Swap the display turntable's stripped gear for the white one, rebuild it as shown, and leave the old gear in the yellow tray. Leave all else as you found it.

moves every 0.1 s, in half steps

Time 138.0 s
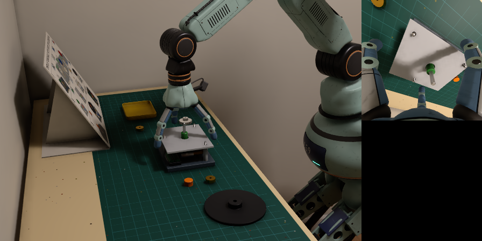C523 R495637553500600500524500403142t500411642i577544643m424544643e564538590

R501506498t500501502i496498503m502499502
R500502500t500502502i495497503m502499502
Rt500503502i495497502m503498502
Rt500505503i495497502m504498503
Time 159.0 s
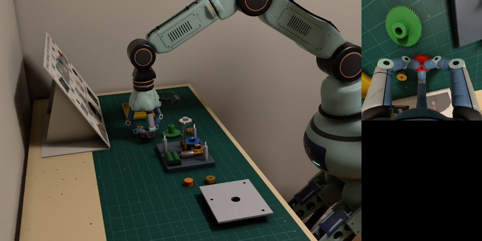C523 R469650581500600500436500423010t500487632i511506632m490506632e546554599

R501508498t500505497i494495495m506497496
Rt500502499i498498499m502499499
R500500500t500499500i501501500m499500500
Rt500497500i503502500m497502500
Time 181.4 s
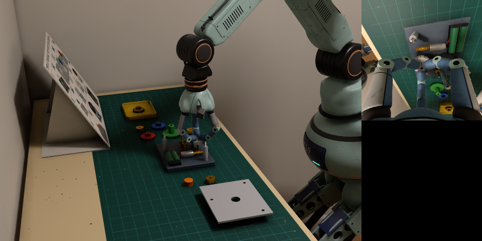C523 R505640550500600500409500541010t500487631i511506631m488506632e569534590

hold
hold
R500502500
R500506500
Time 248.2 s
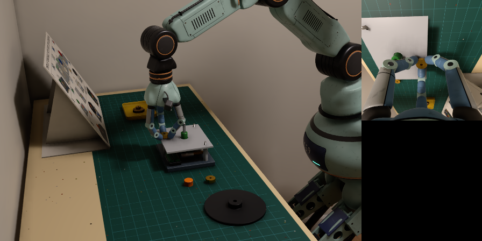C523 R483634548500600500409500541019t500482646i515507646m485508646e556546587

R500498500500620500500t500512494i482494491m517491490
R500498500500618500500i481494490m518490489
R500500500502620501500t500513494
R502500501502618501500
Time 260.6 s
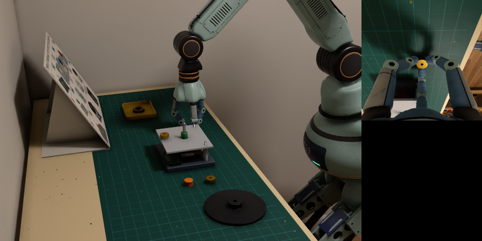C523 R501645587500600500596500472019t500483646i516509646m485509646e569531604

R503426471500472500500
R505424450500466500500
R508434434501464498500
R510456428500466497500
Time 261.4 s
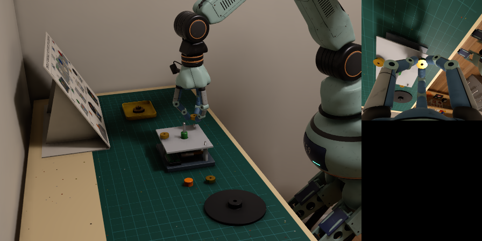C523 R504629566500600501599500510019t500483646i516509646m485509646e574529599

R500506497
hold
hold
R500502500
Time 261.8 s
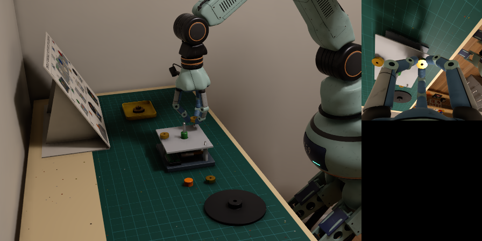C523 R503630565500600500599500512019t500483646i516509646m485509646e573529598

R500506500
R500510500
R500512500
R500512500
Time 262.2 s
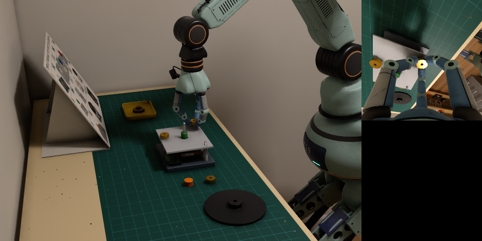C523 R503632565501600500599499512019t500483646i516509646m485509646e573529598

R500510500
hold
hold
R500502500500550500500
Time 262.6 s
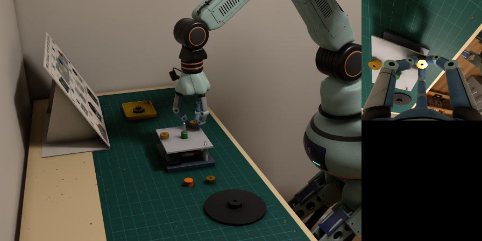C523 R503633565500600500600500508019t500483646i516509646m485509646e572530598

R500502500502598501500
R500500500502616501500
R500500500502618501500
R500502500500618500500
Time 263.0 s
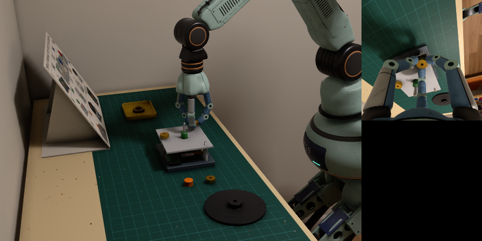C523 R503633566500600500570500429019t500483646i516508646m485509646e572530598

R500502500500618500500
R500500500500616500500
R500500500502616501500
R500502500502614501500m512491493
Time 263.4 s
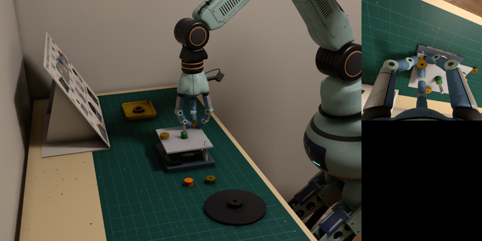C523 R503633566500600500491500400019t500483646i516508646m485509646e573529598

R500502500500614500500
R500500500500618500500
R500500500500618500500
R500502500500616500500
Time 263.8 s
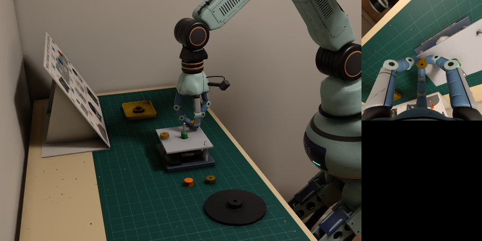C523 R503633566500600500417500444019t500483646i516508646m485508646e573529598

R500502500500618500500
R501500498502616501500
R501500498502616501500
R500502500500614500500
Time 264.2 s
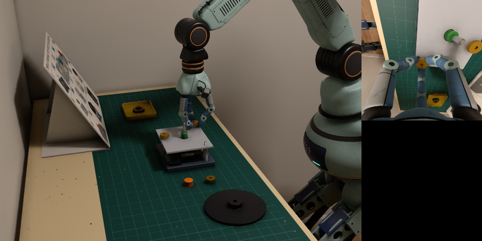C523 R504633566500600500404500529019t500483646i515509646m485508646e573529598

R500502500500616500500
R500500500500616500500
R500500500502614501500
R500502500502614501500
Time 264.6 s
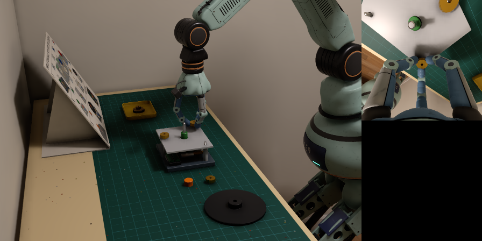C523 R504633565500600500461500592019t500483646i515509646m485508646e573529598

R501502498500616500500
R500500500500616500500
R500502500502618501500t500509496i489494494m510494495
R500502500502616501500t500503499i496498499m504498499
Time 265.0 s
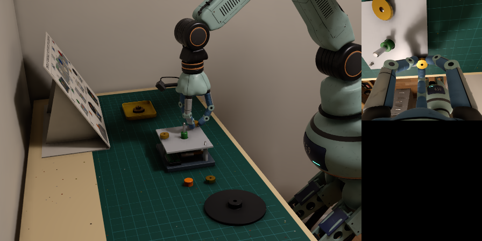C523 R503633565500600500546500589019t500483646i516509646m485509646e573529598

R500500500500608500500t500499500i501501500m499500500
R500500500500568500500t500497500i502502500m497501500
R500502500500524500500t500496500i503502500m496501500
hold
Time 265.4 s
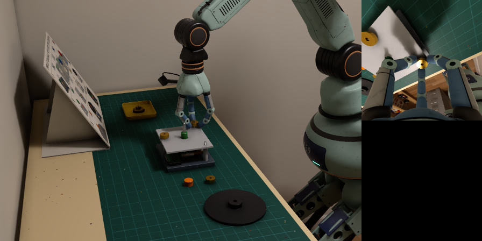C523 R503634565500600500578500563026t500479646i519510647m482510646e573529598

Ri501501500m499501500
R500500500500490500500t500499500m499501500
R500498500500450500500t500499500
R500498500500406500500
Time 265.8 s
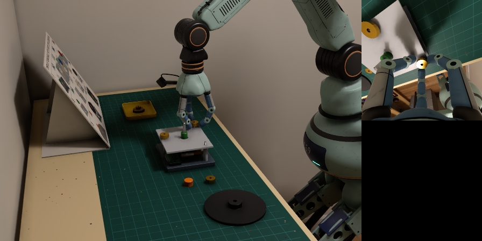C523 R503633565500600500567500574028t500478647i519511647m481511646e573529598

R500498500500384500500i501500500
R500500500498382499500
R500500500498382499500
R499500502500380500500
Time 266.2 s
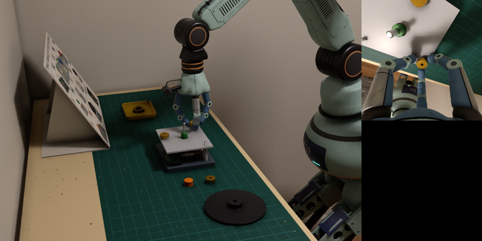C523 R503633565500600500474500597029t500477647i520511647m480511646e573529598

R500500500500380500500
R500500500498384499500
R500500500498384499500
R500500500500382500500
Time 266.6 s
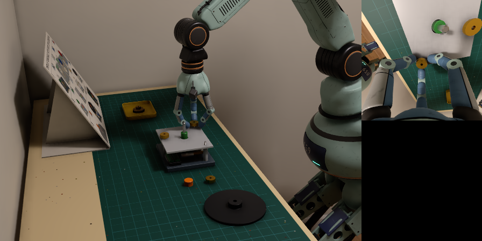C523 R503633566500600500409500541029t500477647i520511647m480511646e573529598

R500500500500380500500
R500500500498382499500
R500500500498382499500
R500500500500384500500
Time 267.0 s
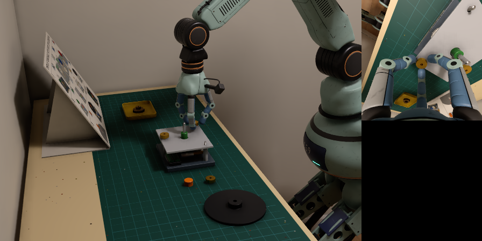C523 R503633566500600500410500455029t500477647i520511647m480511646e573529598

R500500500500382500500
R500500500500380500500
R500500500500382500500
R500500500500382500500
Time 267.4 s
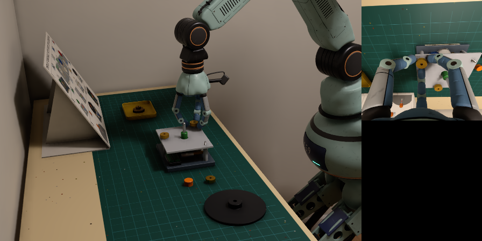C523 R503633565499600500480500402029t500477647i520511647m480511646e573529598

R500500500498382499500
R500500500500384497500
R500500500500382500500
R500500500500382500500
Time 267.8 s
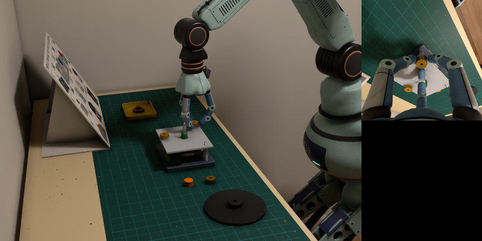C523 R503633565500600500563500422029t500477647i520511647m480511646e573529598

R500498500500382500500
R500500500498380499500t500505500i495498500m504498500
R500500500498382499500
R500502500500392500500t500505500m504498500
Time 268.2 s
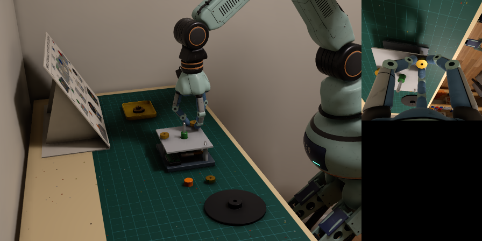C523 R503633566500600500600500500023t500481647i517510647m483510647e572530598

R500502500500430500500t500501500i495497500m504498500
Rt500504498i495496497m505498498
R500500500t500510495i488492493m511494494
R500500500499500502500t500515492i482489488m518490489
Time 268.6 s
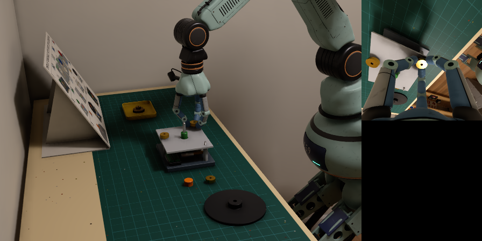C523 R503633566500600500598500519019t500482646i515509646m485509646e572530598

Rt500515493i482489489m518490489
R500498500500500500500
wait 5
R501498498
hold
hold
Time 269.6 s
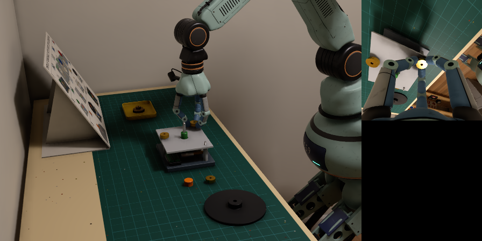C523 R503633566500600500598500520019t500483646i515509646m485508646e572529598

R501498498500550500500
R500498500500600500500
R500498500500618500500
R501498498502618501500
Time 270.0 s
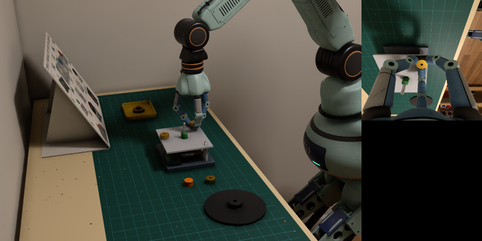C523 R503633565500600500593500463019t500483646i515508646m485509646e572529598

R501498498502620501500
R500498500500620500500
R500498500500618500500
R501498498500618500500
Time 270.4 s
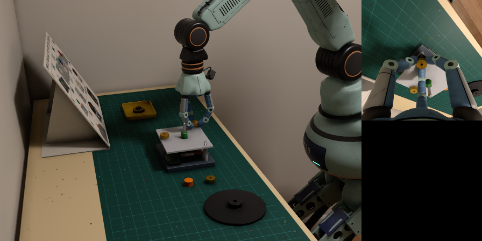C523 R503633565500600500529500404019t500482646i515508646m485509646e573529598

R501498498500618500500
R500498500500616500500
R501498498500616500500
R501498498500618500500m516490491
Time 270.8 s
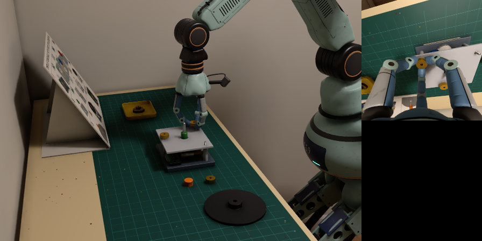C523 R503634565500600500443500418019t500482646i515508646m485508646e573529598

R501498498500618500500
R501498498502618501500
R501498498502616501500
R500498500500618500500i484489490m517490490
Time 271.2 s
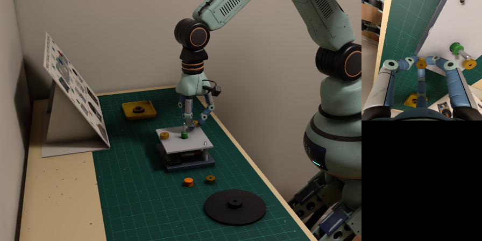C523 R503634565500600500400500491019t500483646i514509646m484508646e573529598

R500498500500620500500
R500498500500620500500
R501498498500618500500
R501498498502618501500
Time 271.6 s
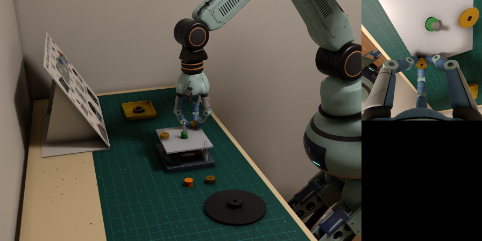C523 R503634565500600500431500572019t500483646i515509646m484508646e572530598

R501498498502620501500
R501498498502616501500
R500498500500618500500
R501498498500620500500t500511495i487491493m513492492
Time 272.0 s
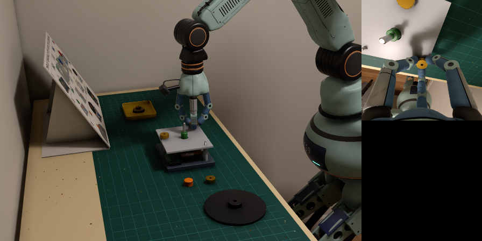C523 R503634565500600500502500600019t500483646i515509646m485509646e572530598

R501498498502618501500t500504499i495497498m505497498
R501498498502608501500t500499500i500501500m499500500
R500498500500570500500t500497500i502502500m497501500
R500500500500524500500t500496499i502502499m496501500
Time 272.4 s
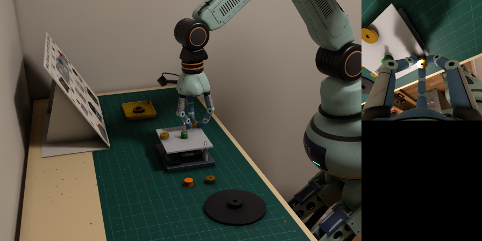C523 R503633565500600500576500565023t500481647i518510647m484510646e572529598

R500500500m497501500
Rt500498500
R500500500500490500500
R500500500500450500500i501500500
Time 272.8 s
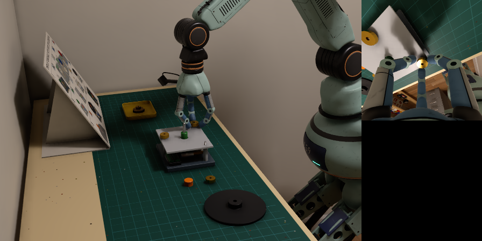C523 R503633565500600500576500565028t500478646i519511646m481511647e572529598

R500498500500406500500t500499500m499501500
R500498500500388500500
R500500500498382499500
R500500500498382499500
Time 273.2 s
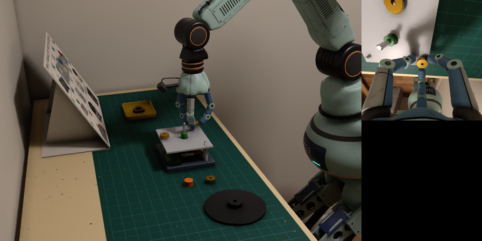C523 R503633565500600500508500600030t500477646i519511646m480512647e573529598

R500500500498380499500
R502500501500384500500
R500500500500382500500
R500500500498382499500
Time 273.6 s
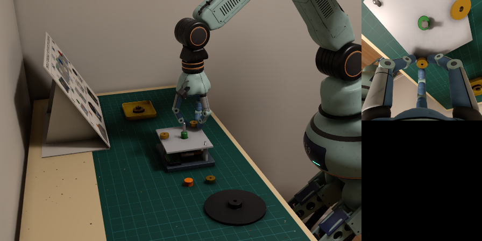C523 R504633565500600500428500569030t500477646i519511646m480512647e573529598

R500500500498380499500
R499500502500384500500
R500500500500380500500
R500500500498384499500
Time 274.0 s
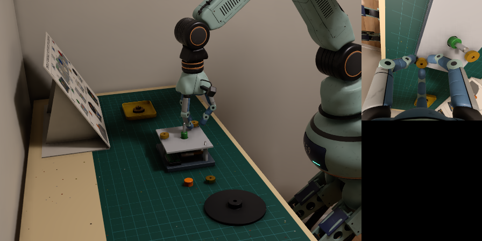C523 R504633565500600500401500487030t500477646i519511646m480512647e573529598

R500500500498382499500
R500500500500380500500
R500500500500382500500
R500500500500384500500
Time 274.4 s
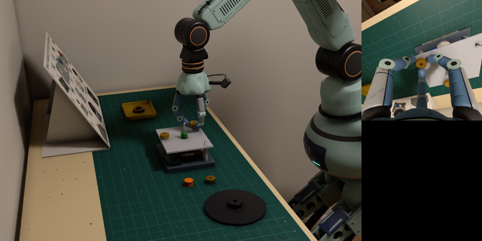C523 R504633565500600500448500415030t500477646i519511646m480512647e573529598

R500500500500382500500
R500500500500382500500
R500500500498382499500
R500500500500380497500
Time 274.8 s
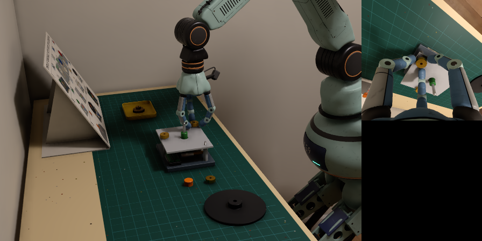C523 R503633565500600499534500406030t500477646i519511646m480512647e573529598

R500500500500384500500
R500500500500380500500
R500500500500382500500t500504500i497498500m504497500
R500502500498380499500
